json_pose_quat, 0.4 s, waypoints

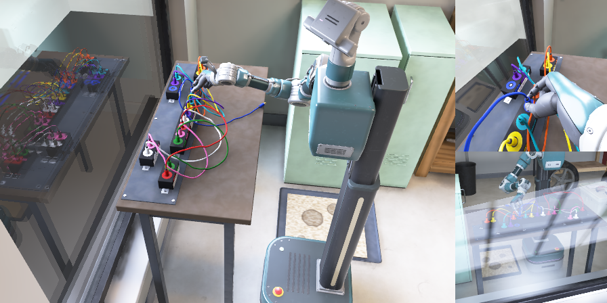R 579 -382 81, 67 14 -73, 16 -99 -5, 1, tips 13 35 124, 17 57 126, 7 45 62, -10 43 56, -22 42 51. Base. Camera 196 1061 1120, 12 -72 -69, -99 -16 0
{"arm": {"position": [0.579, -0.382, 0.081], "rotation": [0.050, -0.927, -0.065, -0.365], "gripper": 0.001, "thumb": [0.013, 0.035, 0.124], "index": [0.017, 0.057, 0.126], "middle": [0.007, 0.045, 0.062], "ring": [-0.010, 0.043, 0.056], "little": [-0.022, 0.042, 0.051]}, "base": [0.000, 0.000, 0.000]}

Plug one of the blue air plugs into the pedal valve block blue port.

{"arm": {"position": [0.579, -0.382, 0.076], "rotation": [0.052, -0.927, -0.064, -0.365], "gripper": 0.000, "thumb": [0.018, 0.062, 0.114], "index": [0.021, 0.032, 0.114], "little": [-0.022, 0.041, 0.051]}}
